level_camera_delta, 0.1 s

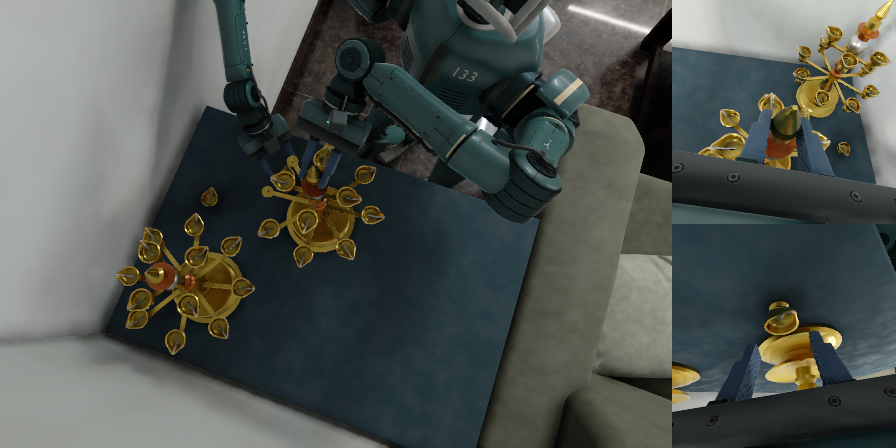R -132 1051 351, 32 82 -47, 83 0 56, 54. L -40 761 239, -36 63 -68, -88 0 47, 27. Base. Camera 1120, 0 98 20, 100 0 0

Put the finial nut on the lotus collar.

R500499500500500500500 L499505499501500499474 B500500500
